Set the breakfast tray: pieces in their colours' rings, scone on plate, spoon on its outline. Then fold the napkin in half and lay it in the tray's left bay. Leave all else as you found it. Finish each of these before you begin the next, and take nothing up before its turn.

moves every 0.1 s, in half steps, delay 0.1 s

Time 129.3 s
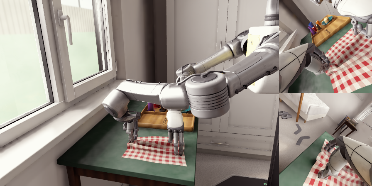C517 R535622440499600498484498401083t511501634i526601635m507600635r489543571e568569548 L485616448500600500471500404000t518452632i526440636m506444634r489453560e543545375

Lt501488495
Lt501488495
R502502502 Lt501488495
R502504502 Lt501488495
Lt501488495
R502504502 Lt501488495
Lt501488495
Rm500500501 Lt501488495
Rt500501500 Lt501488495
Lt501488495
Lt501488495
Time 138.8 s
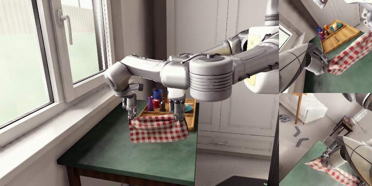C517 R537590445500600500480500402000t517540633i525553635m505549635r489547560e561552555 L487590456500600500479500402000t518452632i526440636m506444634r489453560e542532373

R518504566500506500500t501515494 L522504577500506500500t501488495
R518510566500506498500t501515494 L522508577500506500500t501488495
R521512567502506498500t501515494 L522510577500506500500t501488495
R521512567502506500500t501515494 L522510577500506502500t501488495e475514549
R520512565500506500500t501515495 L522510577502506502500t501488495e477512549
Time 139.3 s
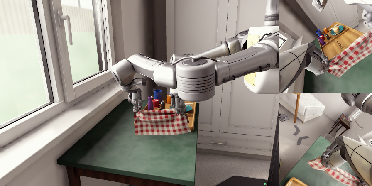C517 R541593463500600500474500403000t517539633i525553635m505549634r489547560e567556572 L492592476500600500474500404000t518452632i526440636m506444634r489453560e536536384

R521512567500506500500t501515495 L524512577t501488495
R521512567t501516495 L524514575500504500500t501488495
R523514569t501515495 L523514571t501488495
R523518569t501515494 L523516569t501488495
R523522569t501515494 L523520569t501488495
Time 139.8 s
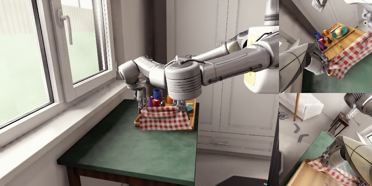C517 R547597482500600499471499404000t517540633i525553635m505549634r489547560e577560590 L498597496501600500471500404000t518452632i526440636m506444634r489453560e531540398

R522526565t501515494 L521526567t501488495
R520532563t501515495 L520532563t501488495e491520550
R519540560t501516495 L519538560t501488495
R518546556t501516495 L518542556t501488495
R517546550t501515495 L517546548t501488495
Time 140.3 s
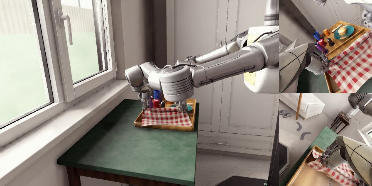C517 R552607498500600500471500404000t517540633i525553635m505549635r489547560e591563604 L503607513501600500471500404000t518452632i526440636m506444634r489453560e528546411

R516544542t501515494 L516544542t501488495
R512540534t501515494 L512540534t501488495
R509536529t501515494 L509534527t501488495
R508528521t501515494 L508526521t501488495
R507520515502500500500t501515495 L507520517t501488495
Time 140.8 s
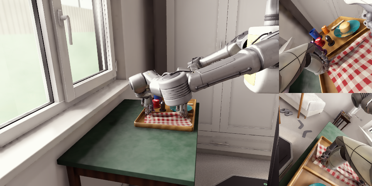C517 R555617508500600500472500404000t517539633i525553635m505549634r489547560e600566610 L506617522501600500471500404000t518452632i526440636m506444634r489453560e529553420

R506512509t501516495 L506512509t501488495
Rt501516495 Lt501488495
R502500500t501515495 Lt501488495
Rt501515494 Lt501488495
Rt501515494 Lt501488495
Rt501515494 Lt501488495
Rt501515495 Lt501488495
